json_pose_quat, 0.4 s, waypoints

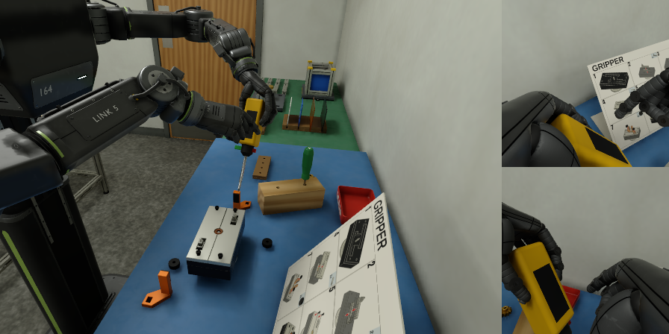R 535 -28 308, 17 59 -79, 98 -3 20, 53, tips 13 -5 104, 12 84 105, 5 37 62, -8 34 55, -18 33 50. L 560 34 317, -11 -52 -85, -97 24 -2, 36, tips 13 -14 105, 17 -62 105, 3 -62 105, -10 -62 102, -23 -58 92. Base. Camera 653 -596 570, -13 85 -51, 99 16 3
{"right": {"position": [0.535, -0.028, 0.308], "rotation": [0.150, -0.655, -0.681, -0.290], "gripper": 0.053, "thumb": [0.013, -0.005, 0.104], "index": [0.012, 0.084, 0.105], "middle": [0.005, 0.037, 0.062], "ring": [-0.008, 0.034, 0.055], "little": [-0.018, 0.033, 0.050]}, "left": {"position": [0.560, 0.034, 0.317], "rotation": [0.212, 0.589, -0.758, 0.180], "gripper": 0.036, "thumb": [0.013, -0.014, 0.105], "index": [0.017, -0.062, 0.105], "middle": [0.003, -0.062, 0.105], "ring": [-0.010, -0.062, 0.102], "little": [-0.023, -0.058, 0.092]}, "base": [0.000, 0.000, 0.000]}

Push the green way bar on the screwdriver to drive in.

{"right": {"position": [0.536, -0.029, 0.308], "rotation": [0.151, -0.656, -0.681, -0.290], "little": [-0.017, 0.033, 0.049]}, "left": {"position": [0.562, 0.034, 0.318], "rotation": [0.214, 0.593, -0.755, 0.182], "gripper": 0.021, "thumb": [0.015, -0.048, 0.093], "index": [0.017, -0.044, 0.100], "middle": [0.003, -0.052, 0.102], "ring": [-0.010, -0.059, 0.101]}}
